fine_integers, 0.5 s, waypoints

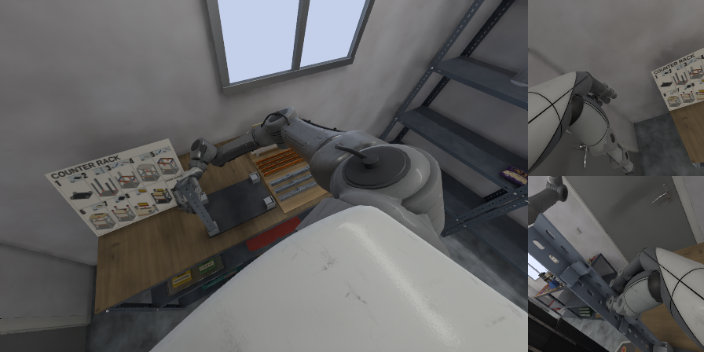R 461 -55 1055, -93 19 -31, 20 98 2, 0, tips 17 43 134, 25 57 135, 6 57 135, -12 56 131. L 537 442 1433, 0 0 -100, -100 0 0, 104, tips 9 10 133, 25 -112 135, 7 -113 135, -11 -113 131. Base. Head -42 53. Camera 111 -48 1590, 44 -40 -80, -67 -74 0
46060,-5463,105453,-1704,-18851,-1580,0,1722,4260,13420,2478,5680,13467,640,5715,13483,-1153,5576,13139,53680,44239,143338,22194,-22195,-9,10370,877,991,13309,2491,-11246,13485,652,-11257,13531,-1134,-11325,13128,0,0,0,-7318,9271

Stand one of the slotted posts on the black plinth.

46074,-5243,104653,-1746,-18914,-1522,0,1624,6166,12710,2280,4693,13058,627,5490,13377,-1125,5284,13047,53677,44219,143343,22192,-22193,-16,10370,877,991,13309,2491,-11246,13485,653,-11257,13531,-1134,-11325,13128,20,84,7,-7236,9268
